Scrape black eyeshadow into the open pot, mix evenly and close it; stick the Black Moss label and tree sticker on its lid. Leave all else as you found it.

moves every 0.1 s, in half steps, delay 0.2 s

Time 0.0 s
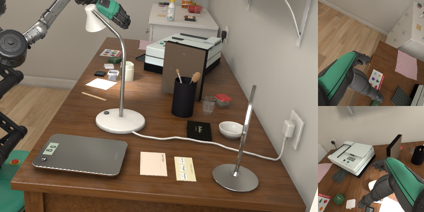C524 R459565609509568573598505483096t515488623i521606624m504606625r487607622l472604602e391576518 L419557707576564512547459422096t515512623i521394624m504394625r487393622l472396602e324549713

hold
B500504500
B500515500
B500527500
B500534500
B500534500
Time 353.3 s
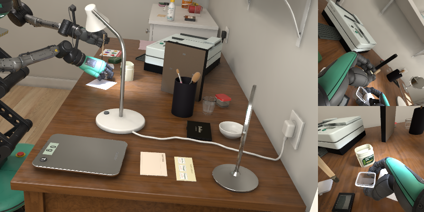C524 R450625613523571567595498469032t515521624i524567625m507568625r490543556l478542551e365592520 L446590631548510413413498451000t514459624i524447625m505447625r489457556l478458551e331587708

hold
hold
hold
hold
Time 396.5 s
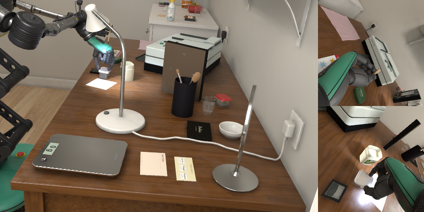C524 R450618612500600500599500488014t515526624i516567625m506544566r490541558l479541553e399565534 L446592695568502427428482433000t516459625i525446625m505447625r489457556l478458551e313571717

Rr499501499l500500499
Rm500501498
Rr500501498l500501499
hold
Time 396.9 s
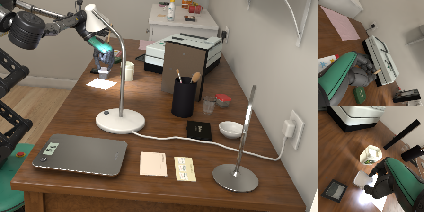C524 R450618613500600500599500488014t515527624i516566625m506545565r490542558l479541552e399565534 L446592695568502427428482433000t516459625i525446625m505447625r489457556l478458551e313571717

Lt501484494i497507497
hold
hold
hold
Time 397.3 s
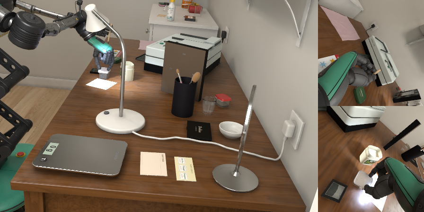C524 R450618613500600500599500488014t515527624i516566625m506545563r490543556l478542551e399565534 L446592695568502427428482433000t515459625i524446625m505447625r489457556l478458551e313571717

hold
hold
hold
hold
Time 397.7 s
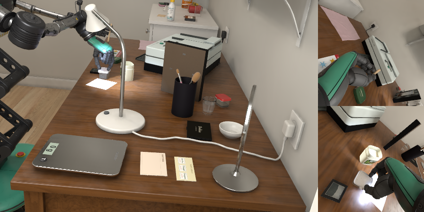C524 R450618613500600500599500488014t515527624i516566625m506545563r490543556l478542551e399565534 L446592695568502427428482433000t515459624i523446625m505447625r489457556l478458551e313571717

Ri500496499
Rt500499500i500501500m500499503r500499502l501499502
Rt500491501i500509501m500500506r500499503l501497504
Rt500487501i500513501m500498507r500498508l501498507
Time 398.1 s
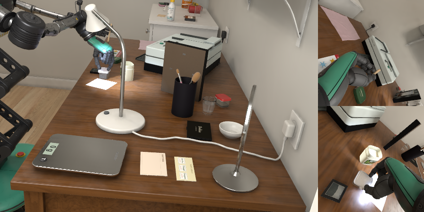C524 R450618613500600500599500488014t515527624i515567625m506545564r490543556l478542551e399565534 L446592695568502427428482433000t515459624i523446625m505447625r489457556l478458551e313571717

Rt500486500i500513500m500500506r500499505
Rt500490500i500506500m500500505l500500504
R500498500t500497500i500501500r500500502
Rt500501500m500500502
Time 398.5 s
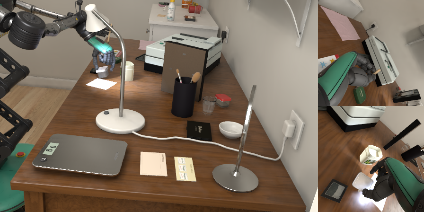C524 R450618612500600500599500488030t515516625i515578626m506543571r490540563l479539558e399565534 L446592695568502427428482433000t515459624i523446625m505447625r489457556l478458551e313571717

Rr500500502
hold
R500498500
hold
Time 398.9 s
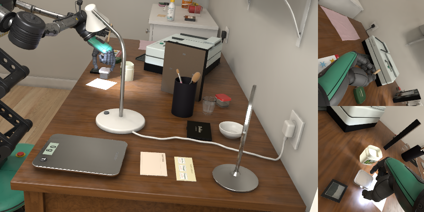C524 R450618612500600500599500488033t515513624i515579626m506544574r490540565l479539559e399565534 L446592695568502427428482433000t515459624i523446625m505447625r489457556l478458551e313571717

hold
Lt501484494i499508497m500506497
R500502500
R498506499
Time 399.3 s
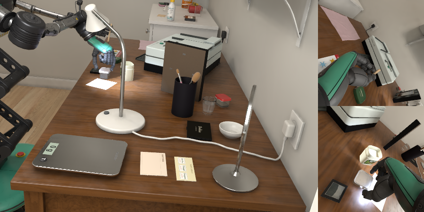C524 R450618612500600500599500488033t515514624i515579626m506544574r490540566l479539559e399565534 L446592695568502427428482433000t515459624i523446625m505447625r489457556l478458551e313571717

R498508499
R500510500
R499508502e502496501
R499504502
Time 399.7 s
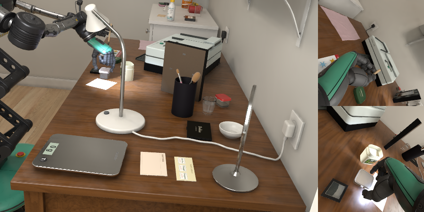C524 R450619612500600500599500488033t515514624i515579626m506544574r490540566l479539559e398565534 L446592695568502427428482433000t515458624i524446625m506446625r489457556l478458551e313571717

hold
hold
hold
hold
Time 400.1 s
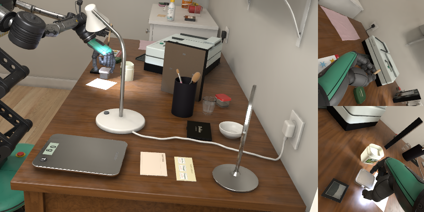C524 R450620613500600500599500488033t515514624i515579626m506544574r490540566l479539559e399565534 L446592695568502427428482433000t515458624i524446625m506446625r489457556l478458551e313571717

Rt500504500i500496500
Ri500495500
Rt500504500i500495500
Rt500504500i500495500
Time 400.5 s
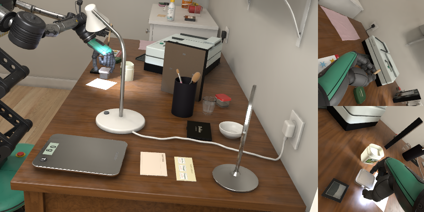C524 R450620613500600500599500488030t515516624i515577626m506544574r490540566l479539559e399565534 L446592695568502427428482433000t515458624i524446625m506446625r489457556l478458551e313571717

Rt500504500i500495500
Rt500501500i500498500
Rt500506499i500494499m500500498r500500499l500500499
Rt501508498i501491498m500500497r500500497l500500497
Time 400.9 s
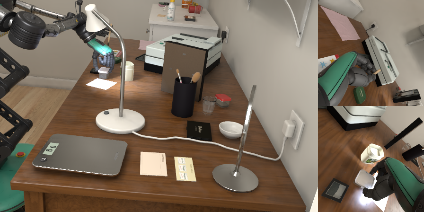C524 R450620613500600500599500488026t515518625i515574626m506544574r490540566l479539559e399565534 L446592695568502427428482433000t515458624i524446625m506446625r489457556l478458551e313571717

Rm500500497
Rt500510499i501490498m500500497r500500497l501500497
Rm500500497r500500497l501501498
Ri501491499m500500497l501501498
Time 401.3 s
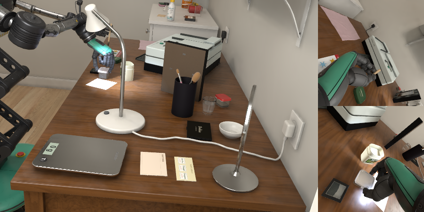C524 R450620613500600500599500488025t515518624i515572625m506544571r490540563l479539557e399565534 L446592695568502427428482433000t515458624i524446625m506446625r489457556l478458551e313571717

Rm500500497r500500497l500500498
hold
Rm500500497r500501497l500500498
hold
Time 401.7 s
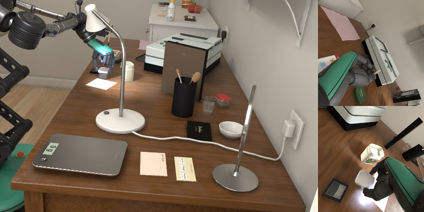C524 R450620613500600500599500488025t515519624i515573626m506544567r491540560l479540554e399565534 L446592695568502427428482433000t515458624i524446625m506446625r489457556l478458551e313571717

Rm500500497l500501498
Rm500501498r499501498
hold
hold
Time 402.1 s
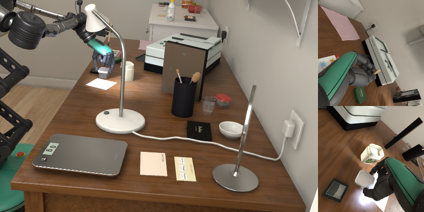C524 R450620613500600500599500488025t515519625i515573626m507544564r491541557l479541552e399565534 L446592695568502427428482433000t515458624i524446625m506446625r489457556l478458551e313571717

R500496500
R500494500
R500494500
R498494499
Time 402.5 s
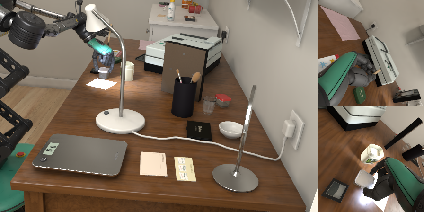C524 R450619613500600500599500488025t515519625i515573626m506545563r490542556l478541551e399565534 L446592695568502427428482433000t515458624i524446625m506446625r489457556l478458551e313571717

hold
hold
hold
hold
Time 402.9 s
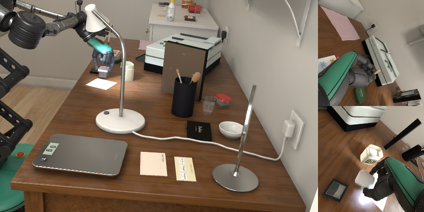C524 R450619613500600500599500488025t515519625i515573626m506545563r490542556l478541551e399565534 L446592695568502427428482433000t515458624i524446625m506446625r489457556l478458551e313571717

hold
R500500500
hold
hold
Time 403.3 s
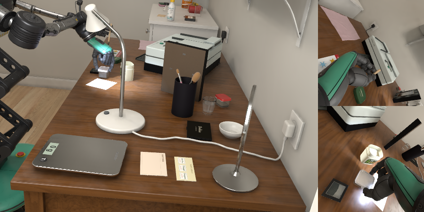C524 R450619613500600500599500488025t515519625i515573626m506545563r490542556l478541551e399565534 L446592695568502427428482433000t515458624i524446625m506446625r489457556l478458551e313571717

hold
Rt502509499m500500499r500501500l500501499
hold
hold
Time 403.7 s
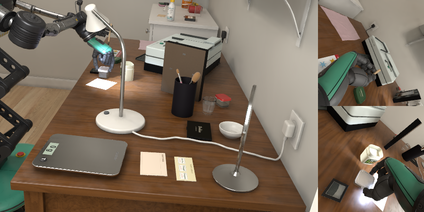C524 R450619613500600500599500488025t515519625i515573626m506545563r490542556l478541551e399565534 L446592695568502427428482433000t515458624i524446625m506446625r489457556l478458551e313571717

hold
R500502500
R500504500
R500506500
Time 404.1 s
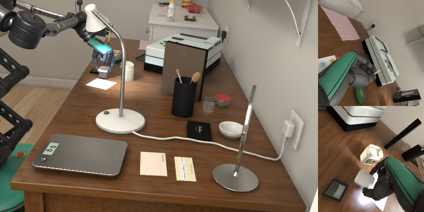C524 R450619613500600500599500488025t516519625i515573626m507545562r490543556l478542551e399565534 L446592695568502427428482433000t515458624i524446625m506446625r489457556l478458551e313571717

R500506500
hold
hold
hold
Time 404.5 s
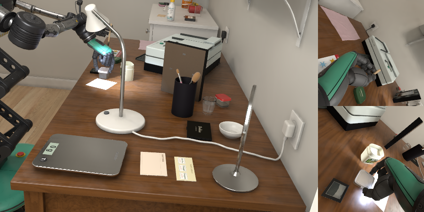C524 R450620613500600500599500488025t516519625i515573626m507545562r490543556l478542551e399565534 L446592695568502427428482433000t515458624i524446625m506446625r489457556l478458551e313571717

Rt500510498
Rt500505499i500495499
Rt500499500i500499500
Ri500501500
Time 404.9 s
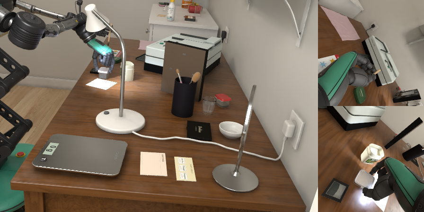C524 R450620613500600500599500488025t516519625i515573626m507545562r490543556l478542551e399565534 L446592695568502427428482433000t515458624i524446625m506446625r489457556l478458551e313571717

Rt500498500i500502500
Rt500498500i500502500
Rt500497500i500503500
Rt500497500i500505500m500499504r500500503l500499503
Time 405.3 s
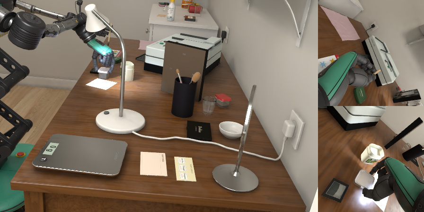C524 R450620613500600500599500488028t516517625i515575626m507545562r490543556l478542551e399565534 L446592695568502427428482433000t515458624i524446625m506446625r489457556l478458551e313571717

Rm500499506r500499504
Ri500502500m500500507r500498507l501498506
Rt499500500m500500506l500499503
Rm500500506r500501503l501498503
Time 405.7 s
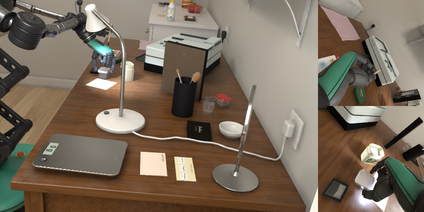C524 R450620613500600500599500488033t516514625i515580626m507544567r490542559l478541553e398565534 L446592695568502427428482433000t515458624i524446625m506446625r489457556l478458551e313571717

Rr500500502l501499503
Rr500500502
Rr500499502
Rl500500501
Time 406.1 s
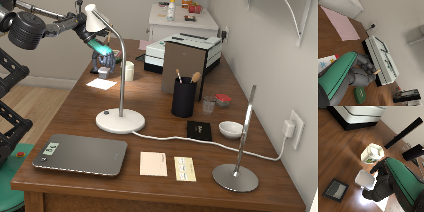C524 R450620613500600500599500488033t515514625i515580626m507544574r490541564l479539558e398565534 L446592695568502427428482433000t515458624i524446625m506446625r489457556l478458551e313571717

hold
hold
hold
hold
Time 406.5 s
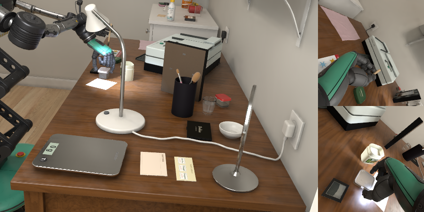C524 R450620613500600500599500488033t515514625i515580626m506544574r490540566l479539559e399565534 L446592695568502427428482433000t515458624i524446625m506446625r489457556l478458551e313571717

hold
hold
hold
hold
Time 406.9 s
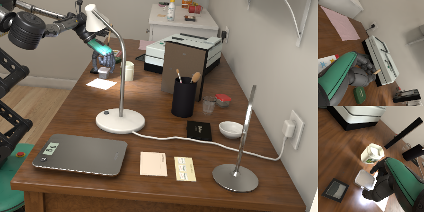C524 R450620613500600500599500488033t515514625i515580626m506544574r490540566l479539559e399565534 L446592695568502427428482433000t515458624i524446625m506446625r489457556l478458551e313571717

hold
R498488499
R497476498
R490460494500498500500
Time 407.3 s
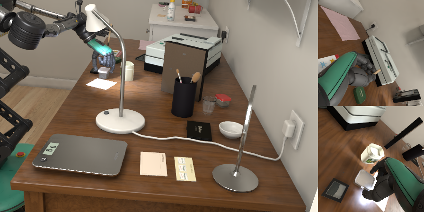C524 R450620613500600500599500488033t515514625i515580626m506544574r490540566l479539559e399565534 L446592695568502427428482433000t515458624i524446625m506446625r489457556l478458551e313571717

R481452489499496497500
R479464484501490491500
R482478483503482483500
R483486481502478480500 Lt501484493i498509496
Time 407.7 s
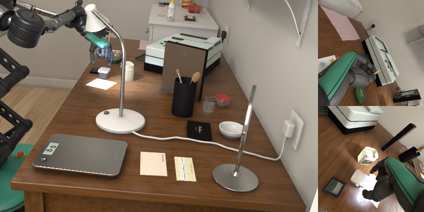C524 R448612611501600500599499489033t515514625i515579626m506544574r490540566l479539559e399563531 L446592695568502426428482433000t515458624i524446625m506446625r489457556l478458551e313571717

R481488477502478480500e483486446
R480488475502478480500
R481488473502478480500
R481490473501478482500
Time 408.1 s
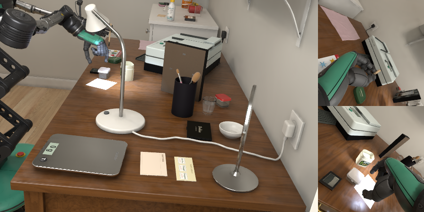C524 R444608607517599503598483506033t515514625i515579626m506544574r490540566l479539559e396561521 L446592695568502426428482433000t515459624i524447625m506446625r489457556l478458551e313571717

R480490475502478480500
R480490475502478480500
R482490476503480483500
R488494484502488489500
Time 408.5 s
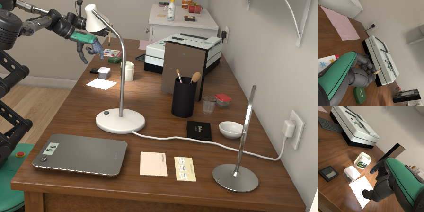C524 R440606601530595508592469522033t515514625i515579626m506544574r490540566l479539559e389559509 L446592695568502426428482433000t515459624i524447625m506446625r489457556l478458551e313571717

hold
R500500500
hold
hold
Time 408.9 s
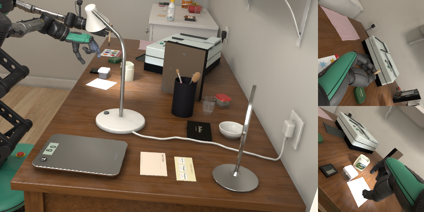C524 R438604599536593512588462529033t515514625i515579626m506544574r490540566l479539559e384558502 L446592695568502427428482433000t515459624i524447625m506446625r489457556l478458551e313571717

hold
hold
hold
hold
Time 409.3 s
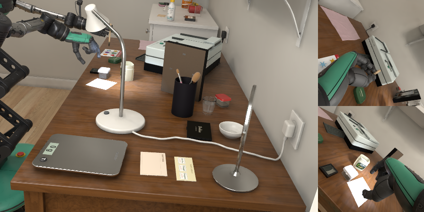C524 R438604598536593512588463529033t515514625i515579626m506544574r490540566l479539559e384558502 L446592695568502427428482433000t515459624i524447625m506446625r489457556l478458551e313571717

hold
hold
L503502506514492499500
L506504513529486498500
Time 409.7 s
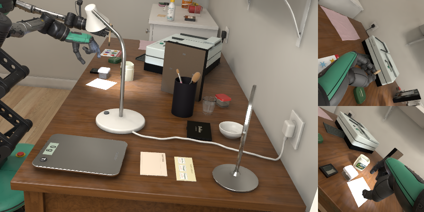C524 R438604599536593512588463529033t515514625i515579626m506544574r490540566l479539559e384558502 L446592695568502427428482433000t515459624i524447625m506446625r489457556l478458551e313571717

L508504514534486497500
L506506513533486498500
L507506511532486500500
L507506511534486501500
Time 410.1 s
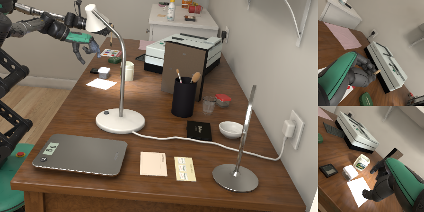C524 R438604599536593512588463529033t515514625i515579626m506544574r490540566l479539559e384558502 L448593698574515435434499425000t515459624i524447625m506446625r489457556l478458551e312575714

L509506512533486503500
L506508513533486503500e504522481
L506506510534486506500e506520482
L506508510533486507500e507512492
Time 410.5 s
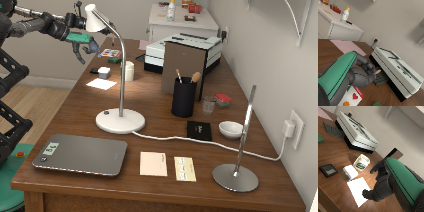C524 R438604599536593512588463529033t515514625i515579626m506544574r490540566l479539559e384558502 L450595701580528447442515420000t515459624i524447625m506446625r489457556l478458551e313579711

L506506510532486509500
L506508510532486509500t502483494m500508496
L505508507532486512500
L503510506531486513500
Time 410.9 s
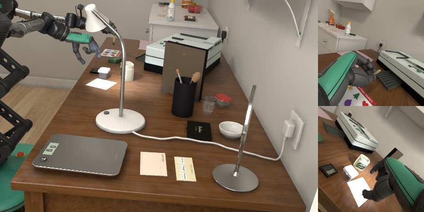C524 R438604599535593512588463529033t515514625i515579626m506544574r490540566l479539559e384558502 L451597704583543465449533420000t515459624i524448625m506446625r489457556l478458551e314582709

L504508505530488515500
L502510504529488517500e525486524
L501510503528490519500e527484525
L502510501527490520500
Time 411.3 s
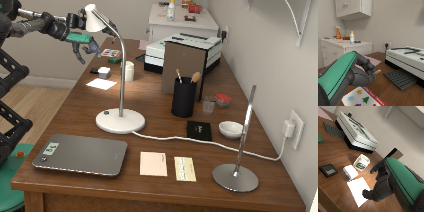C524 R438604599536593512588463529033t515514625i515579626m506544574r490540566l479539559e384558502 L452600706580559488454548426000t515459624i524447625m507446625r489457556l478458551e318582710

L501510498528490523500
L498510496527490525500
L496510495524492526500
L495510493523494527500e535490515
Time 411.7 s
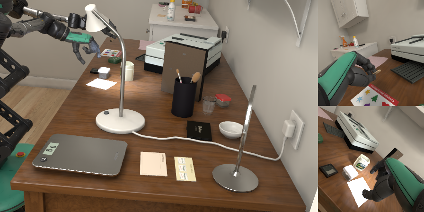C524 R438604599536593512588463529033t515514625i515579626m506544574r490540566l479539559e384558502 L452603707570571509451556433000t515459624i524447625m507446625r489457556l478458551e324580715

L494508490522496529500e537490512
L495508488520496530500t503483493i497507497e535496507
L494506487515498527500e531500502
L494506487514498524500e527502502
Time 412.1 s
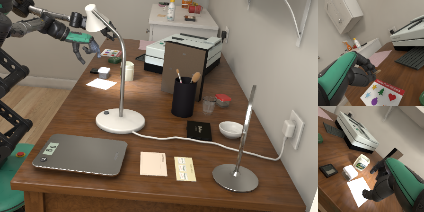C524 R438604599536593512588463529033t515514625i515579626m506544574r490540566l479539559e384558502 L450605707556579524444557440000t515459624i524447625m507446625r489457556l478458551e331578717

L494504487512500523500
L494504487511500520500
L496502491506500513500
L499500497
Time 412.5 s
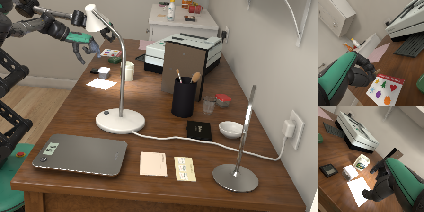C524 R438604599536593512588463529033t515514625i515579626m506544574r490540566l479539559e384558502 L448607704538586535434552446000t515458624i523446625m507446625r489457556l478458551e338578718

hold
hold
hold
B500497500
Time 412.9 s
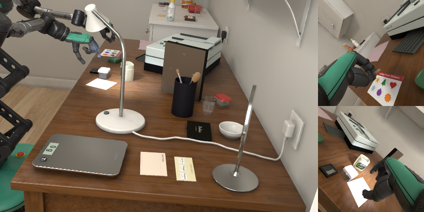C524 R438604599536593512588463529033t515514625i515579626m506544574r490540566l479539559e384558502 L448607704535586537432550447000t515458624i523446625m507446625r489457556l478458551e339579717

B500491500
B500485501
B501478501
B501472501
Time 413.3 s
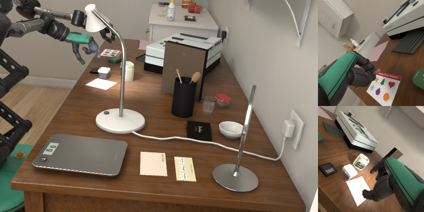C524 R438604597536593511588463529033t515514625i515579626m506544574r490540566l479539559e384558500 L448608702535586536432550447000t515458624i523446625m507446625r489457556l478458551e339579715

B501466501
B501460501
B501455501
B501450501
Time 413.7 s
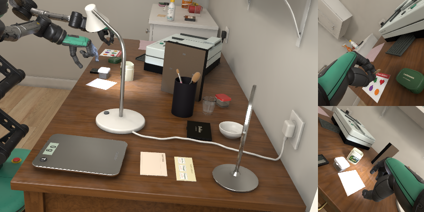C524 R438604583535593512588463529033t515514625i515579626m506544574r490540566l479539559e384558489 L447608689535586537432550446000t515458624i523446625m507446625r489457556l478458551e339579704

B502446501
B502443502
B502439502
B502436502
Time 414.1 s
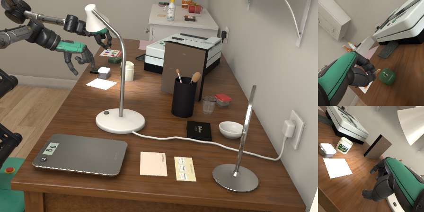C524 R438604561535593512588463529033t515514625i515579626m506544574r490540566l479539559e384558467 L447607666535586537432550446000t515458624i523446625m507446625r489457556l478458551e338579682

B502435502
B501434501
B502433501
B502433502
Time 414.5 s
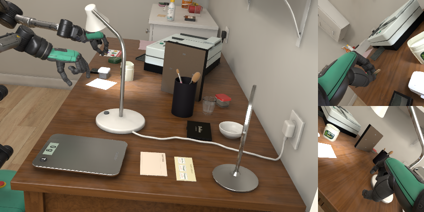C524 R438604534535593512588463530033t515514625i515579626m506544574r490540566l479539559e385558440 L446607639535586537433550446000t515458624i523446625m507446625r489457556l478458551e338579655

B502433502
B502435502
Lt501484494i499508497 B502437502
B501439502
